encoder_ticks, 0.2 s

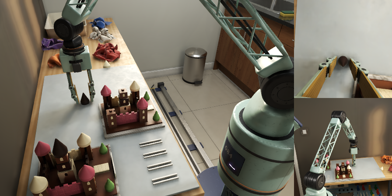R joints 33 42 100 0 38 57, 694 -427 822, 0 0 -100, -100 0 0, 54. Torso joints 22. Base. Camera 646 480 1454, -23 -77 -60, -96 28 0
2421,2525,3189,2048,2482,2701,54,22,0,0,2048

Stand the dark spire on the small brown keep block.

2421,2527,3193,2048,2472,2701,54,22,0,0,2048
